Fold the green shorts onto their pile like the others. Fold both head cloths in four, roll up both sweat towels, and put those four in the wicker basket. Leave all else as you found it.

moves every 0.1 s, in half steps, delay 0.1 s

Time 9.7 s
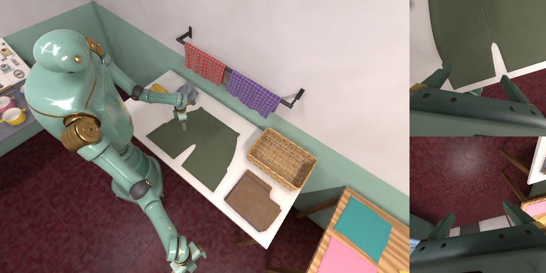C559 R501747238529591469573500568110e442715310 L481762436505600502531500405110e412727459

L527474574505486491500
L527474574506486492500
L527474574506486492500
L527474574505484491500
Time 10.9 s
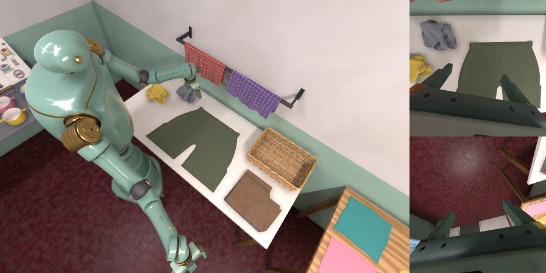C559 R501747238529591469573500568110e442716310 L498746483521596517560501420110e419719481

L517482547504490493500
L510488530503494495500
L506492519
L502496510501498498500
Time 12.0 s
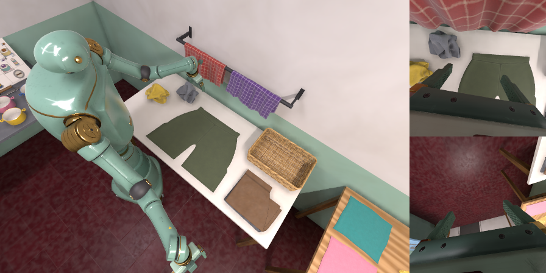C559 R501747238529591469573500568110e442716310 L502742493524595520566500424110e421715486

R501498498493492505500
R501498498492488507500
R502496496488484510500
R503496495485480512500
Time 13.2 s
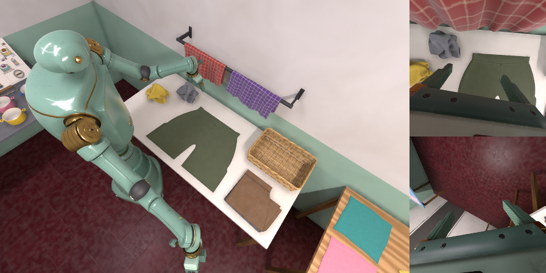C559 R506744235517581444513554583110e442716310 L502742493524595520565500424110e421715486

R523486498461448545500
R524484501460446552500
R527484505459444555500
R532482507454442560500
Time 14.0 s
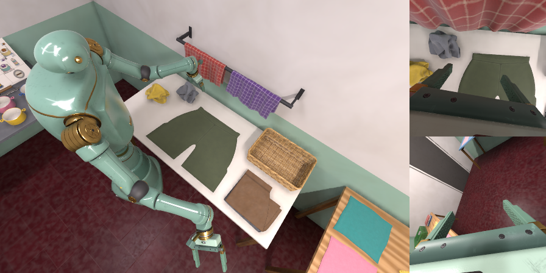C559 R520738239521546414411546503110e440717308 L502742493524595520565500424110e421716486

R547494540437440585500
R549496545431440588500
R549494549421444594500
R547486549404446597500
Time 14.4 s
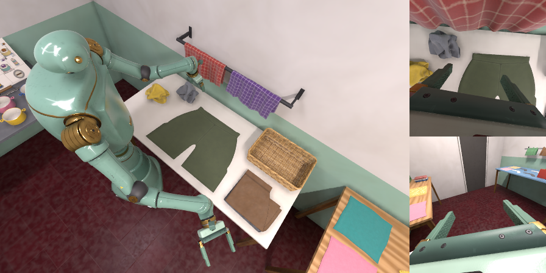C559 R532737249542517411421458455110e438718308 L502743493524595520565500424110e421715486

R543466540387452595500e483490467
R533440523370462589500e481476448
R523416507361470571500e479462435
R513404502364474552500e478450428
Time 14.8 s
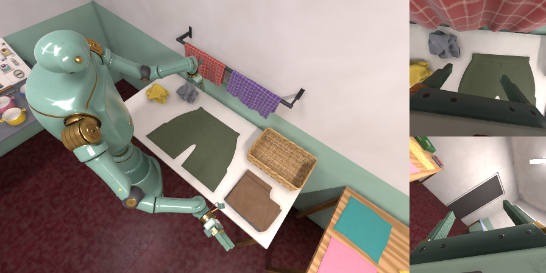C559 R539728256566481427475403503110e435716302 L502743493524595520565500424110e421716486

R503406504369478541500e478440428
R497420510374478537500e477432430
R496444521373476539500e477424435
R494478530364476543500e480418443
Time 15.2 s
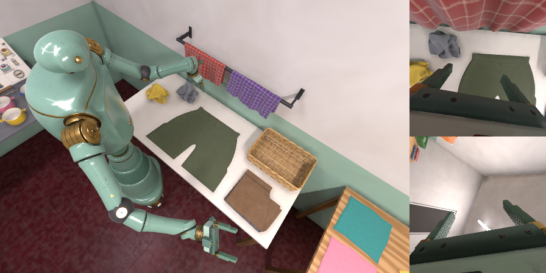C559 R540709258589457484495457590110e429699283 L502743493524595520565500424110e421715486

R494516539349478549500e485414450
R494552546339480548500e488420462
R498574553337482539500e497436476
R503578555342480525500e505450487
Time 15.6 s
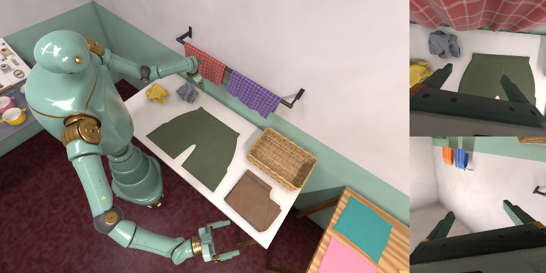C559 R539718267597496525481554582110e427686276 L502742493524595520566500424110e421716486

R507570553348474513500e509462496
R503558542351468506500e508470497
R497546528353464502500e506468496
R492534512354460500500e506468496
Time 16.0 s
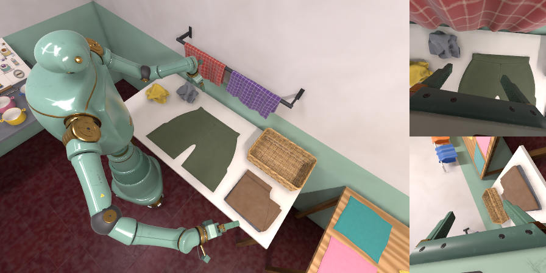C559 R540734277589540522469588464110e429676274 L502743493524595520565500424110e421716486

R489522499354456500500e502470496
R485510495357454499500e500474496
R483502507364450498500
R478504561385444502500
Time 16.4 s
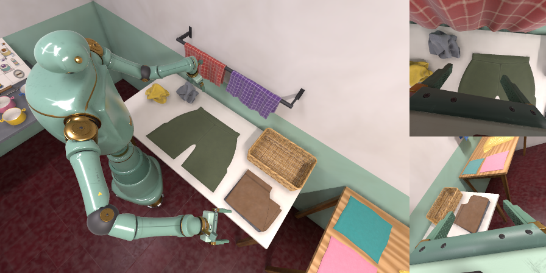C559 R538736278585553501498504400110e429670274 L502742493524595520565500424110e421715486

R465516653434442507500
R437530739498448517500e522488509
R397532793550456534500e536490518
R352520811580468554500e544492524
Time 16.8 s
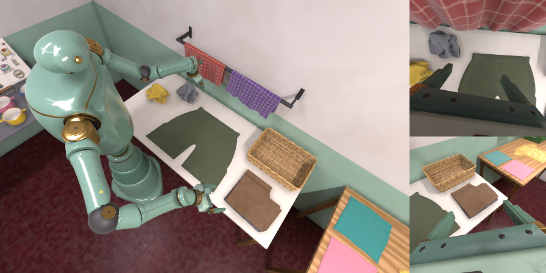C559 R523741325574562527538495408110e433668276 L502743493524595520566500424110e421715486

R319504801594486576500e556496535
R328498747579510592500e568502548
R375510668549528590500e572502557
R425522608526540578500e568506561
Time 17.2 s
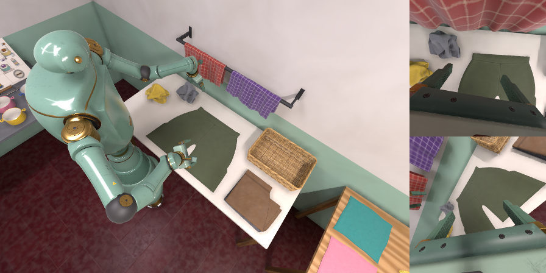C559 R492742374540569561522557421110e442668282 L502742493524595520566500424110e421715486

R457528577511546566500e562508563
R471528562501548556500
R478526552495550549500
R480524548494552542500
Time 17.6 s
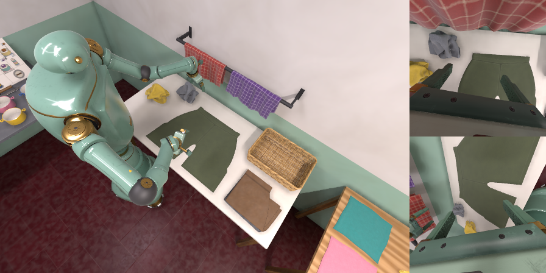C559 R483748390525581554464559428110e456670296 L502743493524595520565500424110e421716486

R478520547494552538500
R475518545494552535500
R470516545493552532500
R466512545492550529500e525520566
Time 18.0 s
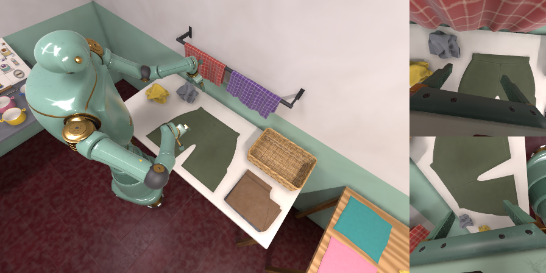C559 R477753402519590538421537452110e466675314 L502743493524595520565500424110e421716486

R464508545491548527500e518526565
R460504543490548524500e515526564
R460502540492546521500e510522564
R458500539493544519500e507520562
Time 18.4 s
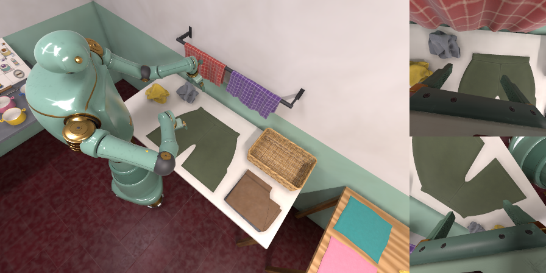C559 R469755411513596526403518483110e470680328 L502743493524595520565500424110e421715486

R456496538491542518500e505520561
R454494537492540516500e502520559
R455492536492538512500e499520555
R455490531493534510500e497518555
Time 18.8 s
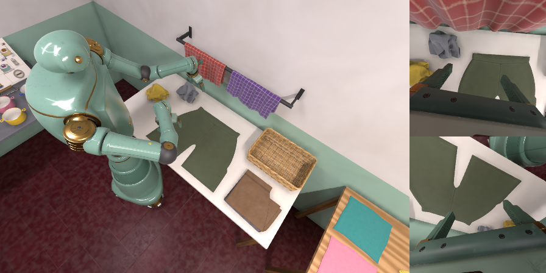C559 R459754419508598516401506513110e470685341 L502743493524595520565500424110e421715486

R456490529493532510500e494516551
R459488528493532510500e493516550
R459486528494530508500e492516547
R460486527495526506500e491514545
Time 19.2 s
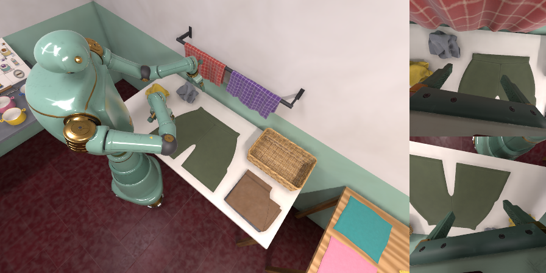C559 R450751426504599509407501536110e469688352 L502743493524595520565500424110e421716486

R462486521494524504500e488512541
R465486520496522504500e488512537
R468486520496520504500e489510535
R469486518496520504500e488512532
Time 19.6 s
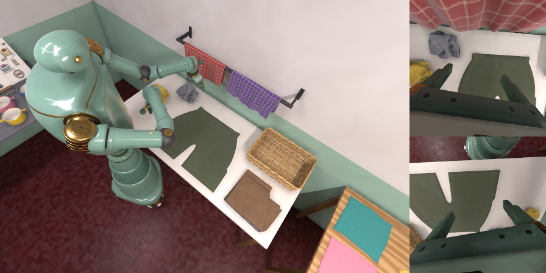C559 R442748431502600504415500552110e466691361 L502743493524595520565500424110e421716486

R471486517496518503500e490508529
R475488514497514501500e491504527
R478488512497512501500e491506522
R479490510497512501500e490506520
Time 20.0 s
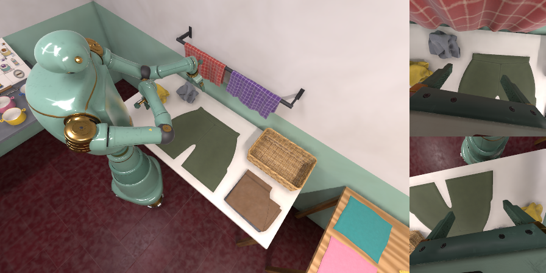C559 R437745434501600501422500562110e464692366 L502743493524595520565500424110e421716486

R482492509499510502500e492504516
R485492508499508502500e493504514
R490492506499506502500e495504511
R491494504500504500500e495502509
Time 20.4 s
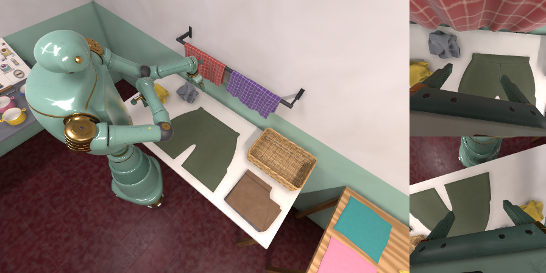C559 R433743436500600500426500567110e463693369 L502743493524595520565500424110e421715486

R492498503500502500500e496502507
R495498502500502500500e498502504
hold
hold
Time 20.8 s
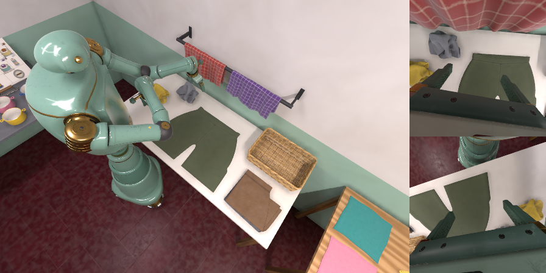C559 R432743436500600500427500568110e462693370 L502743493524595520565500424110e421716486

hold
R501504498e504492502 L498502499
R500512500e512480504 L498512499e501510503
R500522500e517482506 L500524500e501524503
R500532500e516492508 L500532500e504536500
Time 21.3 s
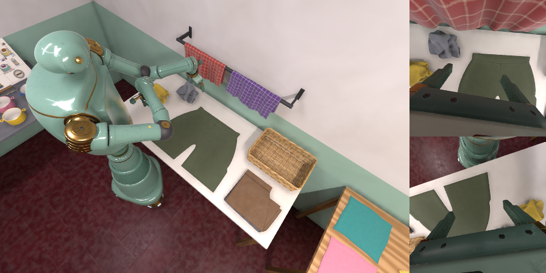C559 R432745436500600500427500568110e464691371 L502745493524595520565500424110e421718486

R500540500e514502507 L500540500e503542499
R500546500e512510508 L500548500e499544502
R500546500e510514507 L498548499e501544503
R500540500499500502500e508520506 L498542499e502544501
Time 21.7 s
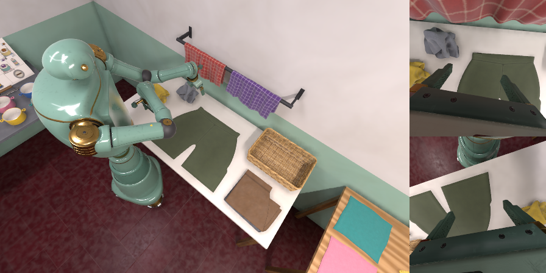C559 R433755436500600500427500568110e467692373 L502755493523595520566500424110e421728487

R498540499e507530504 L500538500e503542499
R500542500e505538503 L500538500e503542499
R500540500499500502500e506540501 L498538499499500502500e504542500
R500542500e506544501 L498538499e504544500
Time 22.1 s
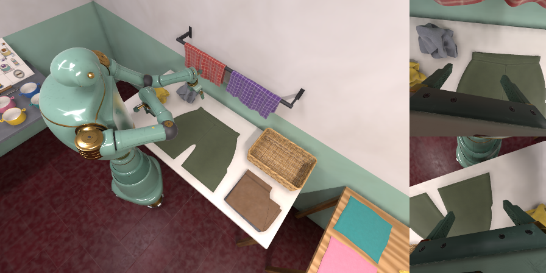C559 R433763436499600500427500568110e468698374 L502763493524595520566500424110e421735487

R500542500501500503500e506546501 L500538500e504546500
R500544500e507548499 L500540500e503546499
R501546498499500502500e506548501 L500540500e502546501
R498548499498500504500e506550501 L500540500e502546501
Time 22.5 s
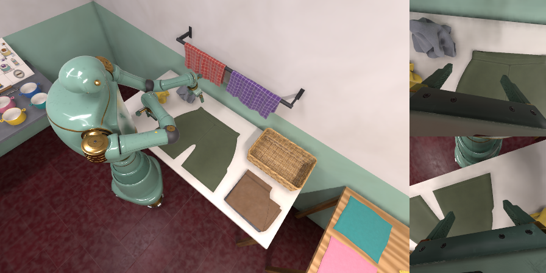C559 R433773436498600500427498568110e469708374 L502772493523595520566500424110e422745487

R500546500e506550501 L500540500e502546501
R500544500499500502500e506548501 L499538497e503546499
R500544500500500504500e508546502 L498538499e503546499
R500542500e508544502 L500536500e504546500
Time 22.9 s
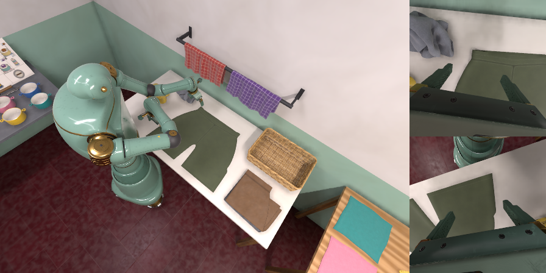C559 R433785436495600499427497568110e471722374 L502782493523595520565500424110e422758487

R501544498499500502500e508548502 L500536500e504548500
R500546500498500504500e508552502 L500538500e503550499
R500546500e508550502 L498538499e503550499
R500540500500500504500e510544503 L498532499e505548498
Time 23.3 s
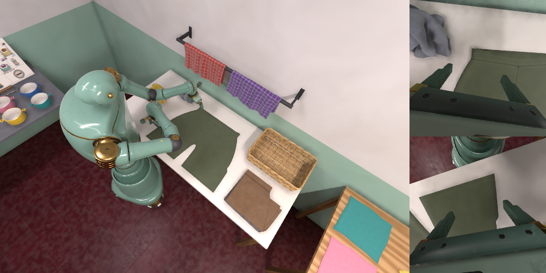C559 R433795436492600498427496568110e473733375 L502790493523595520565500424110e423769487

R498530499e512536504 L500522500501500498500e507544495
R500516500e505522503 L500510500e506526496
hold
hold
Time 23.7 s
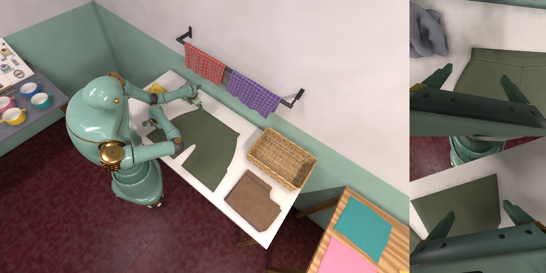C559 R434800436491600498427494568110e474738375 L502794493524595520565500424110e424775486

hold
hold
hold
R497506501498500499492 L504506502499498502493
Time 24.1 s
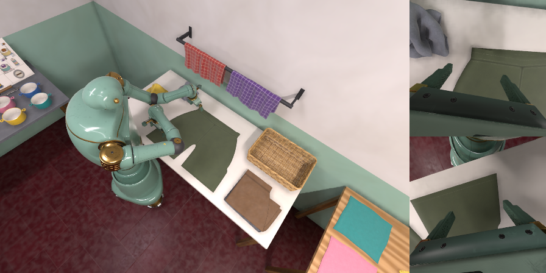C559 R433800437491600498427494568110e474738375 L502795493523595520565500424110e424775486

R495512502499500497471 L508514502498498504474
R493524505500500496500 L514524503496496504500
R490532506498500495476 L520534505492492507480
R487536509498500495500 L519540507491490509500
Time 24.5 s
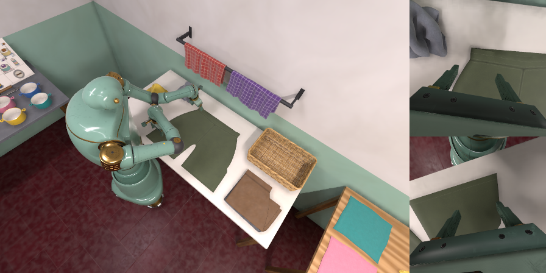C559 R432804437493600497427497569067e472740378 L505799493520596518568500426070e427772487

R486536511498500495496 L517544506492490507486
R482536509501498494500 L513546505493492505500
R480536508503500495500 L506546505495494506500
R478532507504500496500 L504544504
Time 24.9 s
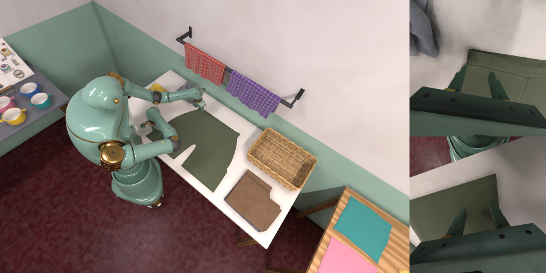C559 R429813439497600497427500568052e468745382 L508809495512598514573501431050e430769487

R479530503504500496500 L504542504
R481522502504500497500 L501532503
R488512501503500499497 L499520502
R494504499
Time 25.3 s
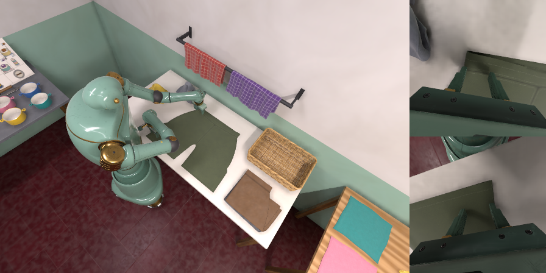C559 R425818440500600499427501568052e466748383 L509817496511599513573501432050e430769487

L500502500
hold
R500500500
hold
hold
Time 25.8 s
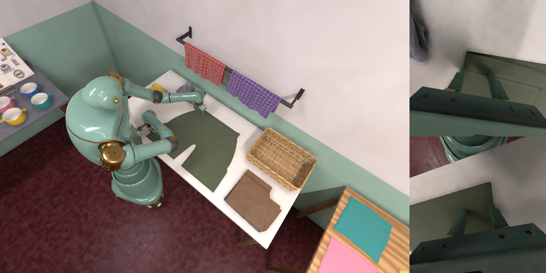C559 R424819440500600499427500568049e466749383 L509818496511598513573501432050e430769487

R500502500 L498502499
R500506500 L498506499
Re497510496
hold
hold
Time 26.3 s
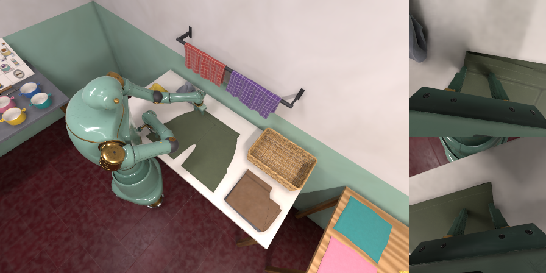C559 R424820440500600499427500568049e465750382 L509819496511598513573501432050e430769487

R498504499 L500504500
R498506499 L500506500
hold
L497506501
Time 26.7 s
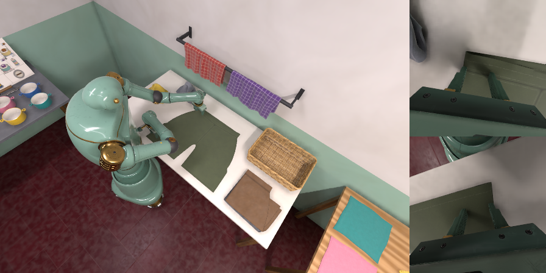C559 R424820440500600500427500568049e465750382 L509819496512598513573500432050e430769487

hold
hold
R501504498500500500495 L501506498500500500495
R502504496500500500490 L502506496500500500490
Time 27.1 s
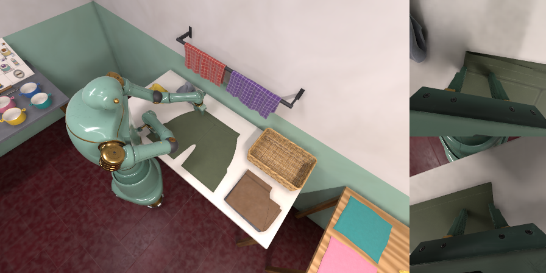C559 R424820440500600500427500568049e465750382 L509819496512598513573500432050e430770487

R502504496 L502504496
R504504496500500500495 L502504496501500503495
R505504494 L504506496
R504504496500500500495 L504506496500500500495
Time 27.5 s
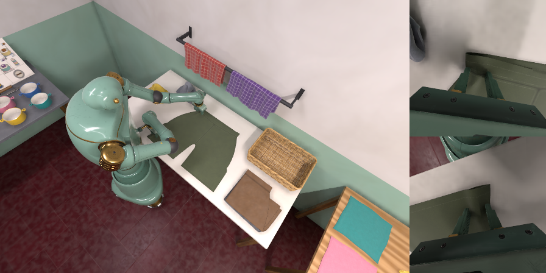C559 R425820440500600500427500568034e466750382 L509819495512598513573500432035e430769487

R504504496 L504506496
R504504496499500502495 L504504496500500500495
R505504494
R505504494500500500495 L504506496500500500495
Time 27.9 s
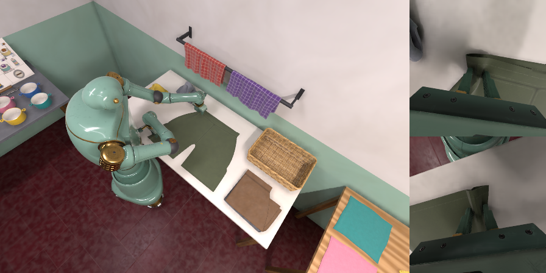C559 R426820439500600500427500568024e466750380 L510819494512598513573500432025e431768486

R504504496 L504506496
R504504496498500499495 L503506495500500500495
R505504494 L504506496
R504504496500500500495 L504506496500500500494
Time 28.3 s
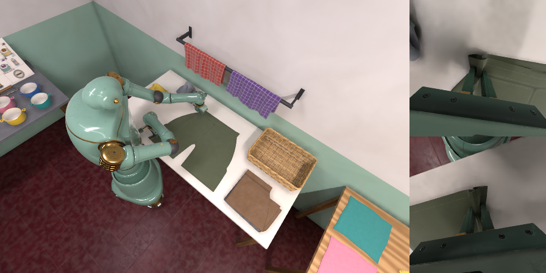C559 R427820438500600500427500568015e467750380 L511819493512598513573500432015e432768486

R504504496 L504506496
R504504496499500502494 L504506496500500500495
R505504494 L504506496
R505504494500500500494 L504508496499500502495
